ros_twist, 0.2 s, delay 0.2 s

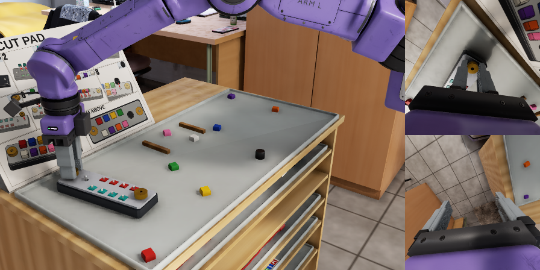R 500 -160 228, 0 0 -100, 0 100 0, 94. L 472 678 49, 0 0 -100, 70 -71 0, 23. Base. Camera -256 939 469, 70 -57 -43, -63 -77 -1

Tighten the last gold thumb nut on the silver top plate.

right_twist: {linear: {x: 0.000, y: 0.000, z: 0.000}, angular: {x: 0.00, y: 0.00, z: 0.00}}
right_gripper: {position: 0.094}
left_twist: {linear: {x: 0.000, y: 0.000, z: 0.000}, angular: {x: 0.01, y: -0.01, z: -0.01}}
left_gripper: {position: 0.037}
cmd_vel: {linear: {x: 0.000, y: 0.000}, angular: {z: 0.00}}
